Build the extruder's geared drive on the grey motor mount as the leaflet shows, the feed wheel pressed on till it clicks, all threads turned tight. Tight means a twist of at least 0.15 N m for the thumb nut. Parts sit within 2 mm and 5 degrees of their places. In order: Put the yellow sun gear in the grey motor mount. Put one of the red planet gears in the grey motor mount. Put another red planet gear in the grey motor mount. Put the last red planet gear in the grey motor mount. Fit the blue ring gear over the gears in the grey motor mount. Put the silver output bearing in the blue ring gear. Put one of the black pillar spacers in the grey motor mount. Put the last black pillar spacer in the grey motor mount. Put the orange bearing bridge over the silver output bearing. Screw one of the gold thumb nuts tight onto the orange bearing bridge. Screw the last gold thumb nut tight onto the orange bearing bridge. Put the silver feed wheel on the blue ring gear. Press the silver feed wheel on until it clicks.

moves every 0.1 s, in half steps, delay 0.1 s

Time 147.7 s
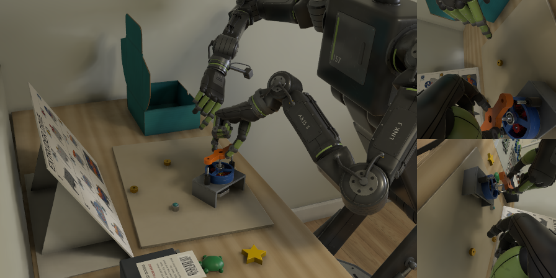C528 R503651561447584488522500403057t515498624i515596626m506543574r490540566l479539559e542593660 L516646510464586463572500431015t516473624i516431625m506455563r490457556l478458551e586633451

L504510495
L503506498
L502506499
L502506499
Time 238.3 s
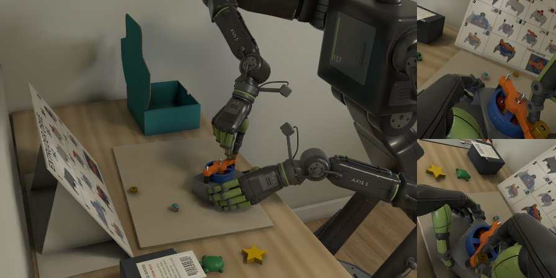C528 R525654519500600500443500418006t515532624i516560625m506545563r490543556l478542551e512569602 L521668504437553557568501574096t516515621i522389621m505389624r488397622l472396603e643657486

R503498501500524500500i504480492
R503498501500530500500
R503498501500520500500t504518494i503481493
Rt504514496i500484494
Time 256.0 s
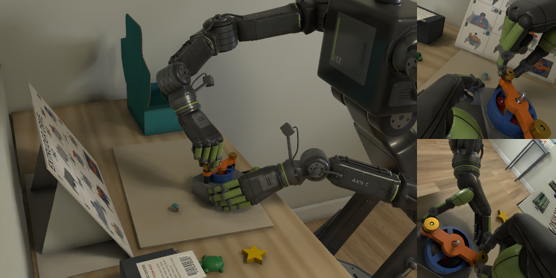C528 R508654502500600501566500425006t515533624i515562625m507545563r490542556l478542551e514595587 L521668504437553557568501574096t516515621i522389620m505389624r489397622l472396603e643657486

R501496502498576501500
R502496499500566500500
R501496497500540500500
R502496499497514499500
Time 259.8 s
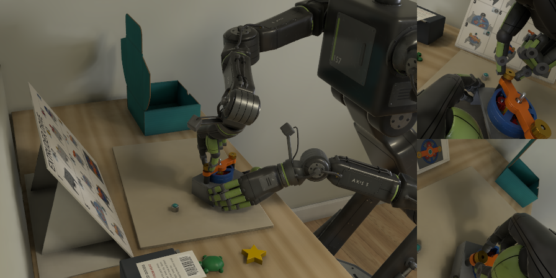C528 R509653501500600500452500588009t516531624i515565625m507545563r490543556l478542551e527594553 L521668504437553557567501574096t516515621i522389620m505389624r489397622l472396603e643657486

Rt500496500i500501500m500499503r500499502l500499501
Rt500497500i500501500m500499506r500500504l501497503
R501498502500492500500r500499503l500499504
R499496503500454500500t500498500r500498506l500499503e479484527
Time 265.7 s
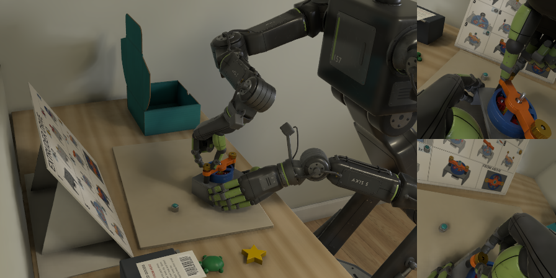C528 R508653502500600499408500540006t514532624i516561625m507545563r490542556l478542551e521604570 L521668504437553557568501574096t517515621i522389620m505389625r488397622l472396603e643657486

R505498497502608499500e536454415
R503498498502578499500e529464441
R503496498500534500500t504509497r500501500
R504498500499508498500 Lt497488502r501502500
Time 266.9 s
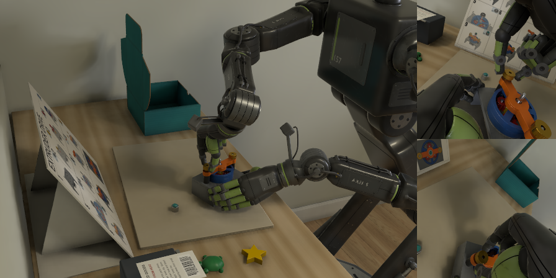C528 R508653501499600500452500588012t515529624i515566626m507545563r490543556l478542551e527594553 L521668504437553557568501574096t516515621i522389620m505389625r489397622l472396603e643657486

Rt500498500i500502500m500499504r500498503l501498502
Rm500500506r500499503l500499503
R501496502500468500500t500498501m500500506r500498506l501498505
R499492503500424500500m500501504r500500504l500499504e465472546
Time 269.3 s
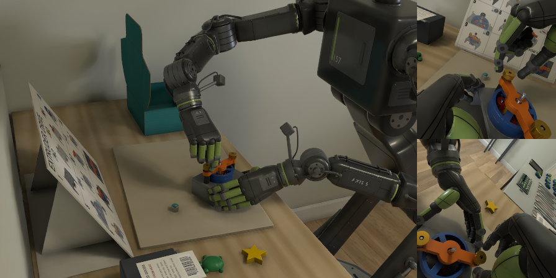C528 R508653502501600500561500421016t515526625i515569626m506543574r490540566l479539560e514598591 L521668504437553557567501574096t516515621i522389620m505389624r488397622l472396603e643657486

R504502500498432501500
R503498501501472502500
R499498503501494502500
hold
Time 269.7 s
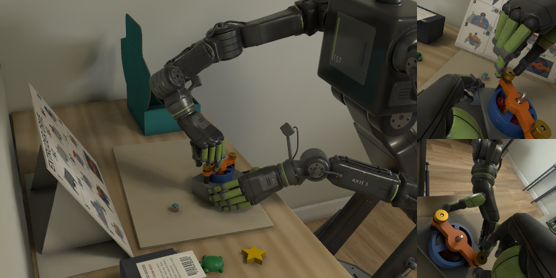C528 R508653501501600500587499451016t515526625i515569626m506543574r490540566l479539560e517599576 L521668504437553557568501574096t516515621i522389620m506389624r489397623l472396603e643657486

Rt500505500i500495500
Rt500506500
Ri500494500
Rt500505500i500494500
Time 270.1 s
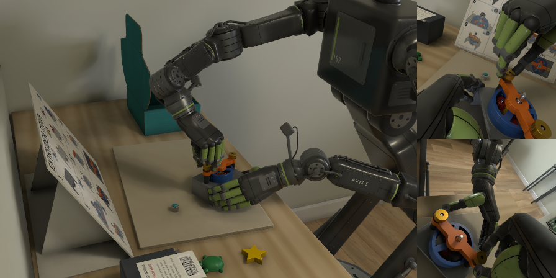C528 R508653501501600500587499451008t515531625i516564626m506543574r490540566l479539560e517599576 L521668504437553557568501574096t516515621i522389620m506389624r489397623l472396603e643657486

Rt500505500i500494500 Lr501500500
Rt500502499i500497499
Rt501506498i501493498m500500499r500500499l500501499
Rt501510496i502489496m500500497r500500497l501500497
R501498502500506500500t501511496i502489496l501500497
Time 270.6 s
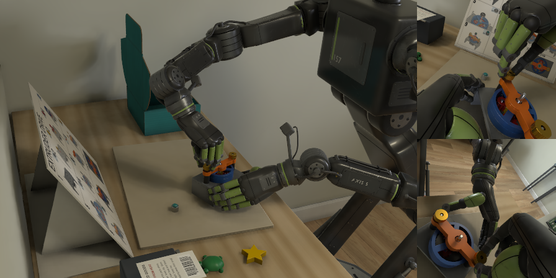C528 R508653501501600500587499451006t515532624i515562626m506543574r490540566l479539559e517599576 L521668504437553557568501574096t516515621i522389620m506389624r489397623l472396603e643657486

R501498502501542502500t501512497i502487496m500500497r500500497l501500497
R500498504501582502500m500500497r500500497l500500497e479504591
R500498504500594500500t502513497m500500497r500500497
R500498504500590500500m500500497r500500497l500500498
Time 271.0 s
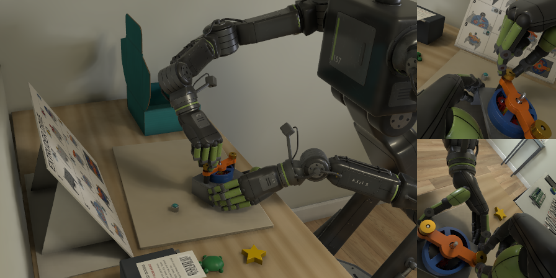C528 R508654502500600501555501416004t514533624i516561626m506544569r491540561l479539555e514599591 L521668504437553557568501574096t516515621i522389620m506389624r489397623l472396603e643657486

R501498502500586500500m500500497r500500497l500501498
R501498502500580500500 Lt499489503
R503500501500574500500t503512496m500500497r499501498l500501498
R503500501500574500500e500494514
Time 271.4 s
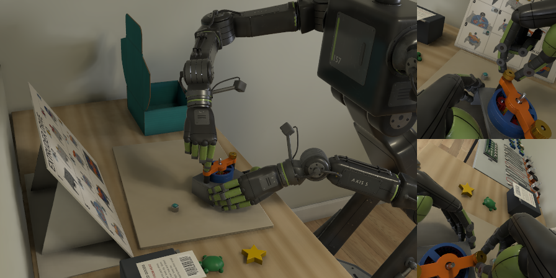C528 R508654502500600501498501400004t514533624i516560626m506544566r490540558l479540553e513595600 L521668504437553557568501574096t516516621i522389621m506390624r489397623l472396603e643657486

R503498501500576500500m500500497l500501499
R502500499500576500500t504512496m500501498r500501499l500501499
R503500498501582502500
R503498498501596502500
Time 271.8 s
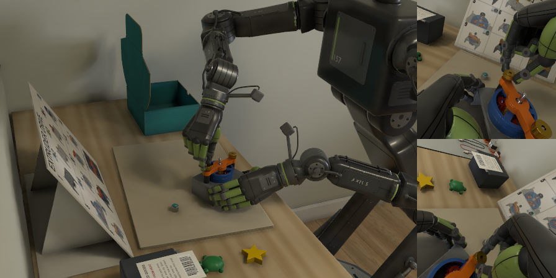C528 R508653502500600500444501417005t514532624i516560625m506545563r490541557l478541551e514598599 L521668504437553557568501574096t516517621i522389621m506390624r489397623l472396603e643657486

R505498497500606500500r500502499
R505498497500610500500
R505500497501612502500e523524402
R505500497503612501500
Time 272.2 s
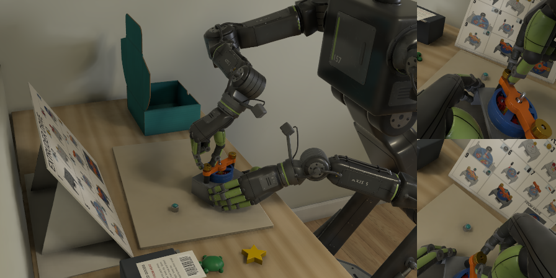C528 R508653502500600499401500484006t514532624i516560625m506545563r490543556l478541551e517604582 L521668504437553557567501574096t517516621i522389620m505390624r489397623l472396603e643657486

R506500498503610501500e530496398
R506498498502610499500e526462399
R505498497502610499500e528452406
R504498495502610499500e535450409
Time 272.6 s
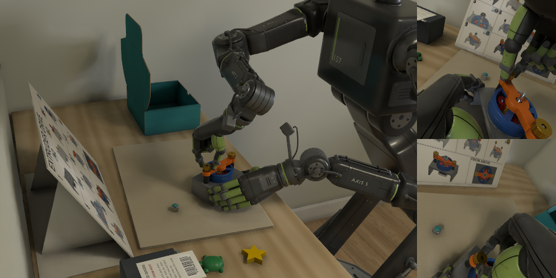C528 R508653502500600499415500553005t513532624i516560625m506545563r490543556l478541551e521602567 L521668504437553557567501574096t517516621i522389620m505389624r489397623l472396603e643657486

R504496495502590499500e533458432
R503494498502546499500
Rt506513497 Lt496488502m500512502
R503498501499502498500
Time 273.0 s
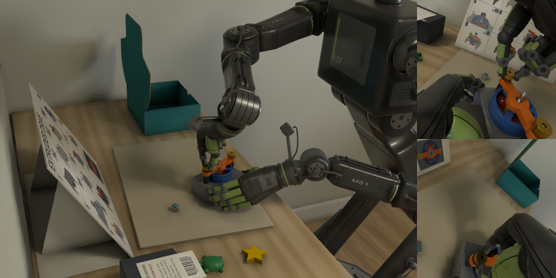C528 R508653502499600500452499587005t513533624i515561626m506545563r490543556l478541551e527594554 L521668504437553557567501574096t518516621i522389620m505389624r489397623l472396603e643657486

hold
hold
Rt502507498i501493498 Lt495489502i498515505
Rt500501500i500499500
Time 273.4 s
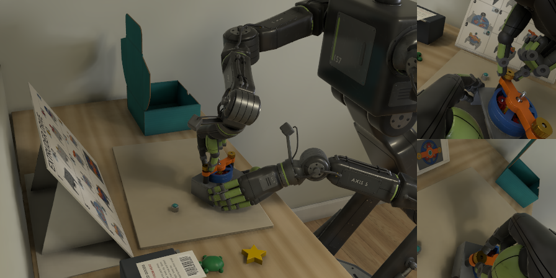C528 R508653502499600500452500588005t515533624i515561626m506545563r490543556l478541551e527594554 L521668504437553557567501574096t518515621i522389620m505389624r489397623l472396603e643657486

Rt500498500i500502500
Rt501496500i500503500
Rt501493499i500506499m500500502r500499502l500499501
Rt501493500i500506499m500498504r500499504l500499503
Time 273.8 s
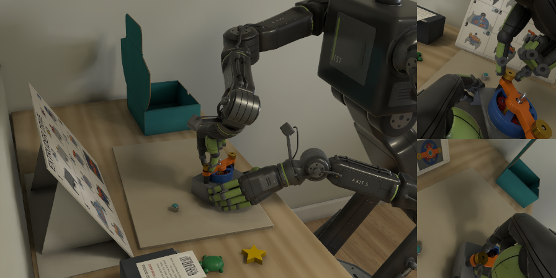C528 R508653502499600500452500588012t514529624i515565626m506545563r490543556l478541551e527594554 L521668504437553557567501574096t515515621i523389621m506390624r489397623l472396603e643657486

Rt501496500i500504499m500499507r500499503
Ri500501500m500500504r500499506l501499505
R503496501500480500500t500501500m500500506r500500504 Lt499489502
R501492502500436500500m500500505r500500504l500500503e471478537
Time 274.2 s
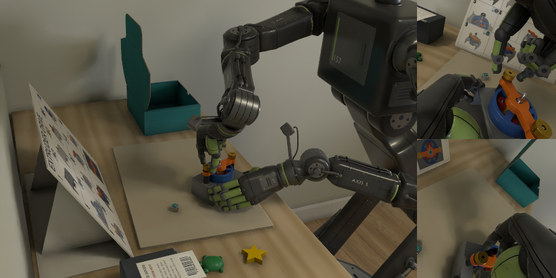C528 R508653501500600500447500585017t515525624i515569625m506544570r490541563l479540557e526594554 L521668504437553557567501574096t515515621i523389621m506389624r489397623l472396603e643657486

R498492504500404500500m500499503l500500502e459474562
R499492506500394500500m500500502r500500502l500500502e457482574
R499492503500392500500e461486581 Lt500489502
R499496503500392500500m500501501r500499501e465478586
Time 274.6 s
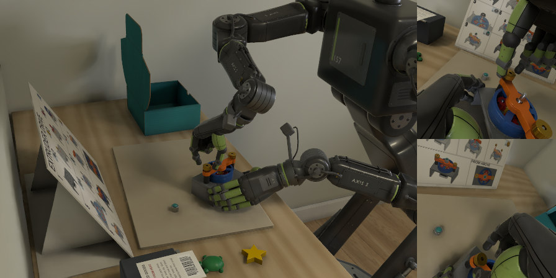C528 R508652502500600500403500524016t515525624i515569625m506543574r490541565l478540559e518590570 L521668504437553557568501574096t515515621i523389621m506390625r489397623l472396603e643657486

R498498501500392500500r500499501
R501500502500392500500e476474589
R500496500499392498500
R498498501499392498500e489478583
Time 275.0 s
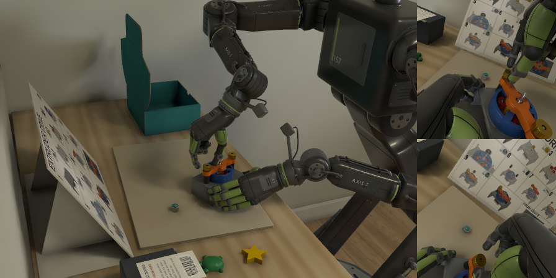C528 R508652502500600501416500445016t515525624i515569625m506544574r490540566l478540559e512584588 L521668504437553557568501574096t516515621i523389621m506389625r489397623l472396603e643658486

R498498501499400498500
R498498501499418498500 Lt501489502r499500500
R499498498499434498500e499480517 Le499500503
R499498498499438498500
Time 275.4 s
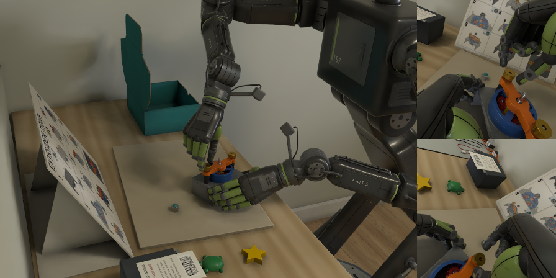C528 R508652502500600501461501408016t515525624i515569625m506544574r490540566l478540559e512581597 L521668504437553557568501574096t516515621i523389621m506390625r488397623l472396603e643657486

R499496498498440501500
R499498498498442501500
R502498499500442500500e502550499
R502500499500438500500e505572492
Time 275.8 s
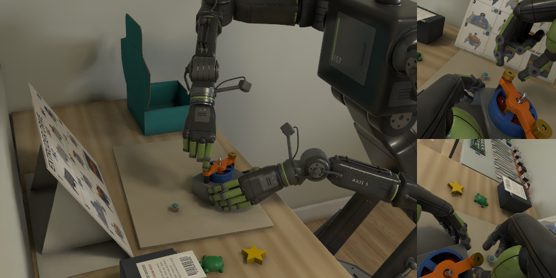C528 R507652502500600500503500400016t515525624i515569625m506544574r490540566l478540559e512581598 L521668504437553557568501574096t517515621i523389621m506390625r488397623l472396603e643657486

R502502499500428500500e511588472 Lt499489503r501500500
R504504500500418500500e518584453
R504504500500406500500
R504506500500396500500
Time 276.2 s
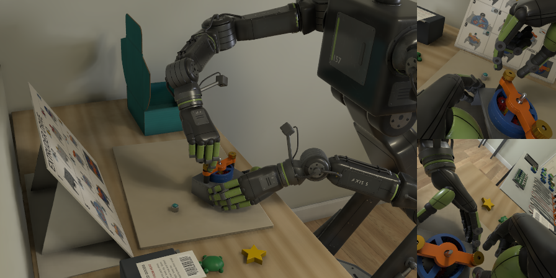C528 R507653501500600500556500417016t515525624i515569625m506544574r490540566l478540559e514597592 L521668504437553557568501574096t517517620i522389621m506390625r489398623l472396603e643657486

R503502498497420499500
R503498498498464501500
hold
R500498504501498502500
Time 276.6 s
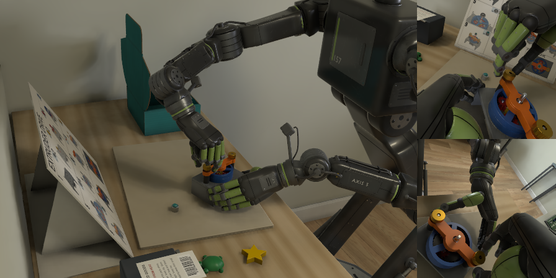C528 R508653501501600500587499450016t515525624i515569625m506544574r490540566l478540559e517599576 L521668504437553557568501574096t517517621i523389621m506390625r489397623l472396603e643657486

hold
hold
R501500502
R502502503
hold
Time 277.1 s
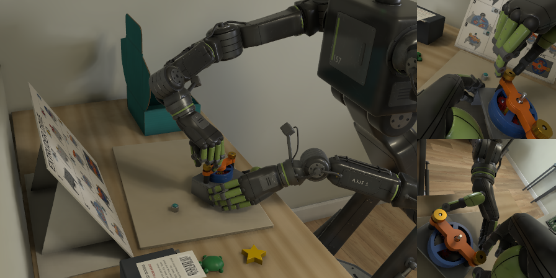C528 R507654501500600500587500451016t515525624i515569625m506544574r490540566l478540559e517599576 L521668504437553557568501574096t517517621i523389621m506390625r489397623l472396603e643657486

hold
Rt500501500
Rt500504500i500496500
Rt500504500 Lt498487503i497514504r501499500
Rt500504500i500495500
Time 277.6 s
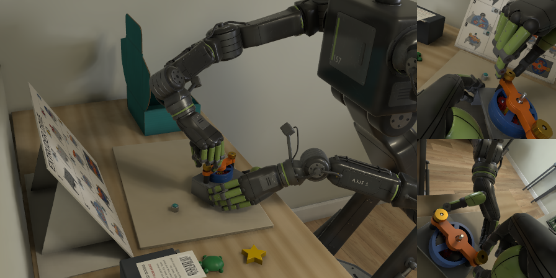C528 R507654502500600500587500451012t515528624i515566625m506544574r490540566l478540559e517599576 L521668504437553557568501574096t517517621i522389621m506390625r489397623l472396603e643657486

Rt500504500i500495500
Ri500495500
Rt500504500i500495500
Rt500502499i500497499
Rt500506498i501493498m500500498r500500499l501500499
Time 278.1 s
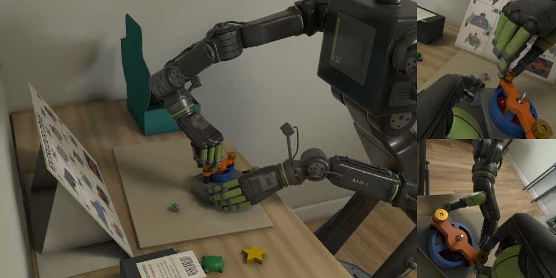C528 R508654502500600500587500451007t515532624i515562626m506544574r490540566l479540559e517599576 L521668504437553557568501574096t517517621i522389621m506390625r489397623l472396603e643657486

Rt501511496i502489496m500500497r500500497l501500497
Ri502489496m500500497
R501498502501528502500t501512497i502488496m500500497r500500497
R501498502501574502500m500500497r500500497l500500498e482508580
R500498504500594500500m500500497l500500498
R500496504499592498500m500500497r500500497l500501498e488490586
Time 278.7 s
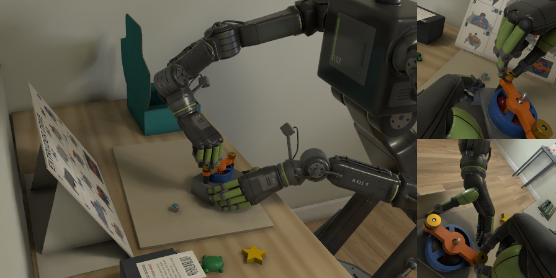C528 R507654501499600501572501430005t515532624i516561625m507544570r490540562l479540556e515600584 L521668504437553557568501574096t517517621i522389621m506390625r489397623l472396603e643657486

R501498502500586500500
R500498500501580502500m500500497r500501497l500501498
R502498499500576500500e498488530
R502498499500574500500t503511497m500500497l500501498
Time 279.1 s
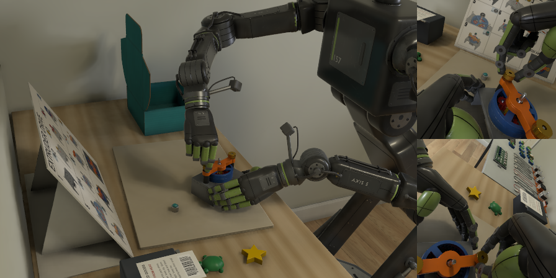C528 R508654502500600501508501400005t514532624i516561625m507544566r491541558l479541553e513596600 L521668504437553557568501574096t517517621i522389621m506390625r489397623l472396603e643657486

R503498501500576500500m500500497r499501498l500501498
R502498499500578500500
R503498498500582500500
R503498498501594502500i501490497m500501499r500502499
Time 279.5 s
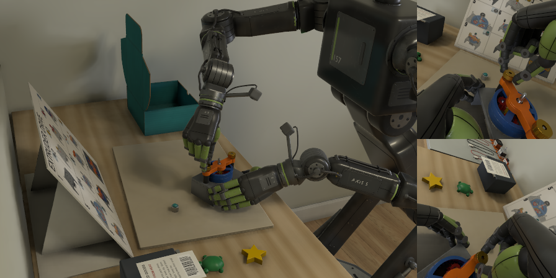C528 R508654502501600500460501408005t514532624i516561625m507544563r490542556l478542551e513597600 L521668504437553557568501574096t517517621i522389621m506390625r489397623l472396603e643657486

R503498498501606502500
R502498496501610502500
R502498496501610502500t504512496
R502496496501612502500e530522398
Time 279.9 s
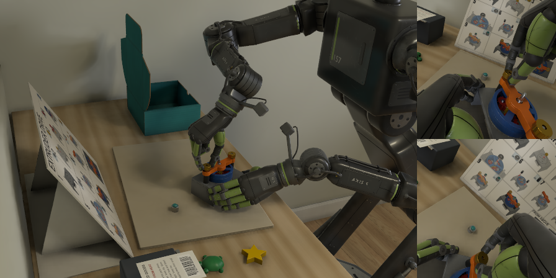C528 R508654502500600499405500469006t513532624i516560625m507545562r490543555l478542551e517605583 L521668504437553557567501574096t517517621i522389621m505390625r489397623l472396603e643657486

R503498498503612501500e530498398
R505498497502610499500e527468400 Lt496487502i498514504r501499499
R503496498502610499500e527450405
R503496498503610501500e533448410
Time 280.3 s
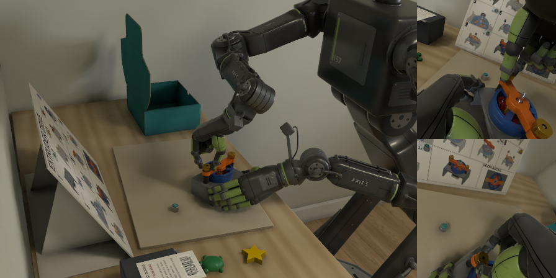C528 R508654502500600499413501549006t513532624i515561625m507545562r490543555l478542551e523600563 L521668504437553557567501574096t517516621i522388621m505389625r489397622l472396603e643657486

R503494498503596501500e534454426 Li498516504m501513502r500501500
R503492498502556499500t506512497
R502494499
R501496502499504498500
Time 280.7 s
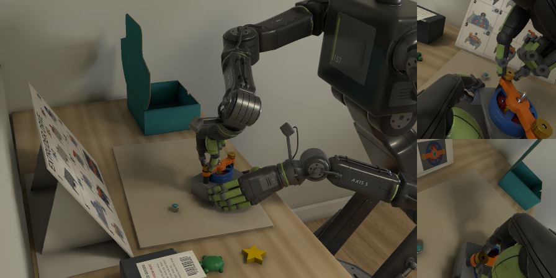C528 R508654501499600500451499587006t514533624i515561625m507545562r490543555l478542551e527595553 L521668504437553557567501574096t517515621i523389621m506389625r489397622l472396603e643657486

hold
hold
Rt502507498i501492498
Rt500502500i500498500
Rt500498500i500501500
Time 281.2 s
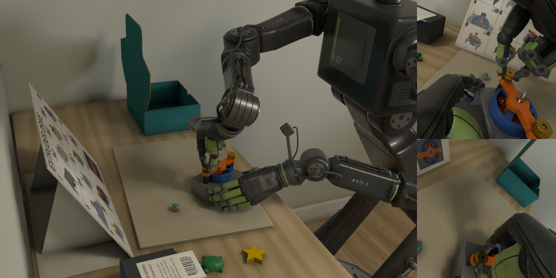C528 R508654501499600500452500588006t515533624i515562626m507545562r490543555l478542551e527595553 L521668504437553557567501574096t516515621i523389621m506389625r489397622l472396603e643657486

Rt501496500i500503500
Rt501494500i500505500m500500501r500499501l500500501
Rt500494500i500505499m500499505r500498504l500498504
Rt500496500m500499508l500499503 Lt499489502i497514504m499513501
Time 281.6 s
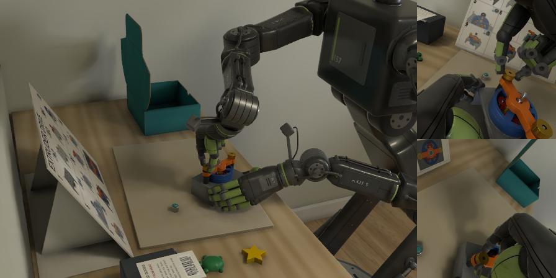C528 R508653501500600500452500588011t515529624i515565626m507545562r490543556l478542551e527595553 L521668504437553557567501574096t515515621i523389621m506389625r489397622l472396603e643657486

Ri500501500m500498507r500498506l501498505
R502496503500486500500m500500503r500500504l500500503
R501494502500446500500m499500502r500500504l500500503e475482532
R501492502500408500500m499500502r500500502l500500502
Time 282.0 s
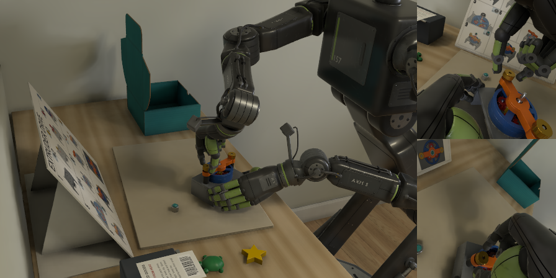C528 R508653501500600500444500583016t515525624i515569626m507543570r490541562l478540556e525593556 L521668504437553557568501574096t516515621i522389621m506390624r489397622l472396603e643657486

R500492504500394500500m500499503r500500502e457486574
R500492504500392500500m500500502r500500502e460488579
R501494502500392500500m500500502l501500501e464478585 Lt500489502m500513502
R501496502500392500500m500501502r500499501
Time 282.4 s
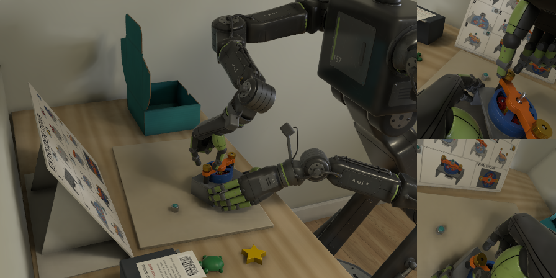C528 R508652501500600500404500528016t515525624i515569626m506543573r490541565l478540558e518590568 L521668504437553557568501574096t516515621i522389621m505390624r489397622l472396603e643657486

R501498502499392498500e473476593
R501500502499392498500l500499501e480472588
R501498502499392498500
R501498502499398498500
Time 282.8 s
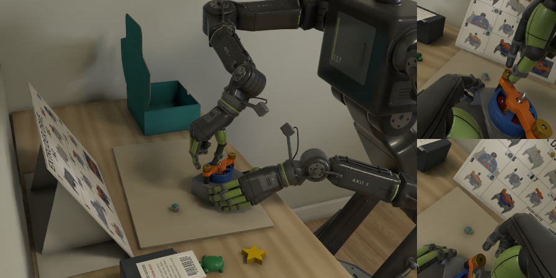C528 R508652501500600501414500449016t515525624i515569626m506544574r490540566l479539559e512585587 L521668504437553557568501574096t516515621i522389621m505390624r489397622l472396603e643657486

R498498501499414498500e496478543
R498498501499430498500
R500496500497436499500
R500496500497440499500
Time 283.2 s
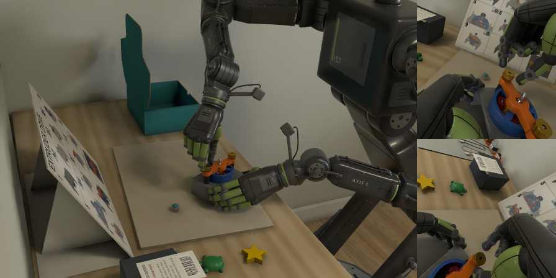C528 R508652502500600501464501407016t515525624i515569626m506544574r490540566l478539560e512580597 L521668504437553557567501574096t516515621i522389621m505390624r489397622l472396603e643657486

R499498498500442500500
R500498500500442500500e501540497
R503498501500440500500e504568495
R503502501500428500500e510586479
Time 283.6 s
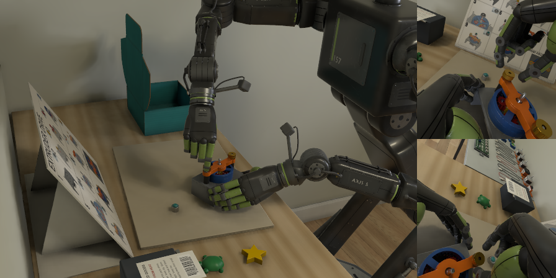C528 R508652502500600500513500401016t515525624i515569626m506544574r490540566l478539560e512588597 L521668504437553557567501574096t516515621i522389621m505390624r489397622l472396603e643658486

R503502501500418500500e517584456
R502506503500408500500
R503508501498398501500
R504504500497416499500
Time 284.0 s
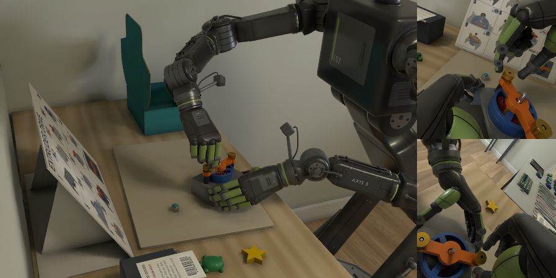C528 R508653502500600501562500421016t515525624i515569626m506544574r490540566l478539560e514599589 L521668504437553557567501574096t517515621i522389621m505390624r489397622l472396603e643657486

R504500500500458500500
hold
hold
hold
